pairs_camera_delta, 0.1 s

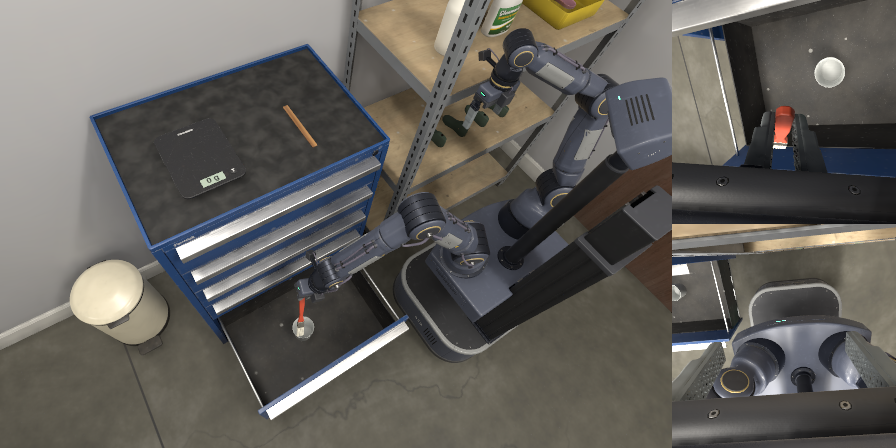R 422 -310 1128, -8 49 87, 84 -43 32, 110. L -103 233 1266, -40 45 80, 87 -8 49, 15. Camera 1795, 8 -49 -87

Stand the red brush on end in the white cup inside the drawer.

R: position x=+0 y=+0 z=+0 rotation rx=+0.0 ry=+0.0 rz=+0.0 | L: position x=-8 y=+23 z=+46 rotation rx=+5.8 ry=-4.9 rz=-5.9 grip=-15
